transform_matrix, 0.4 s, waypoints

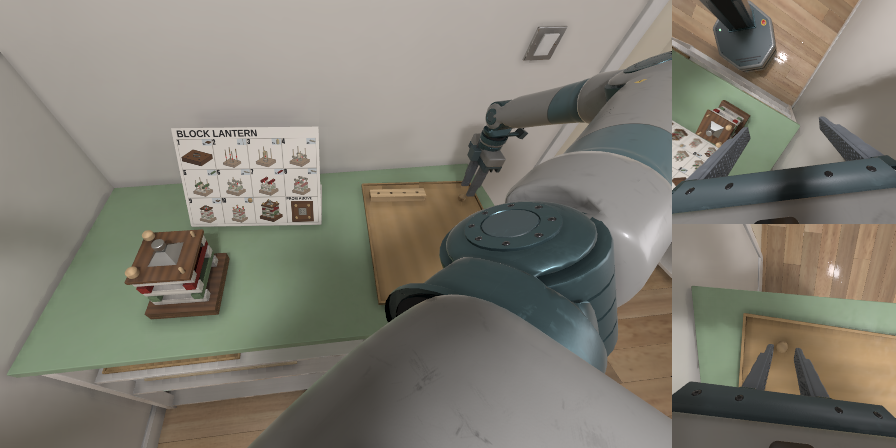R 264 -855 846, 0 -1 -100, -72 69 0, 38. L 561 289 1241, 0 0 -100, 0 100 0, 128. Base. Head -46 50. Camera 107 -57 1485, 44 -46 -77, -72 -70 0
right matrix: -0.689 -0.724 -0.001 0.264 -0.724 0.689 -0.006 -0.855 0.005 -0.003 -1.000 0.846; gripper: 0.038
left matrix: -1.000 0.000 -0.002 0.561 0.000 1.000 0.001 0.289 0.002 0.001 -1.000 1.241; gripper: 0.128
base: 0.000 0.000 0.000
head: -0.802 0.879

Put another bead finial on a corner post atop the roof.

right matrix: -0.689 -0.725 -0.008 0.269 -0.725 0.689 -0.002 -0.855 0.006 0.004 -1.000 0.803
left matrix: -1.000 0.000 -0.001 0.562 0.000 1.000 0.000 0.289 0.001 0.000 -1.000 1.241
head: -0.801 0.879
